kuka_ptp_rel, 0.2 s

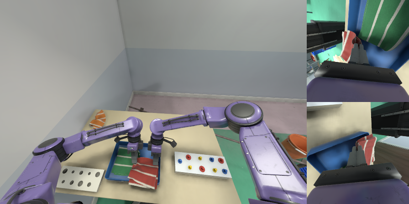R joints 99 12 57 100 -29 -77 1, 307 1 907, -53 2 -85, -85 4 53, 4. L joints 55 42 103 111 -42 -125 22, 310 118 909, -55 -2 -84, 84 -2 -55, 4. Torso joints 817. Base. Head 3 44. Camera 132 4 1536, 72 4 -70, 5 -100 0

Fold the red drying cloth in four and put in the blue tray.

R: GRIP(5.2)
L: PTP_REL {A1 -0.41, A2 -0.05, A3 0.53, A4 0.31, A5 -0.21, A6 -0.41, A7 0.56}
L: GRIP(2.8)
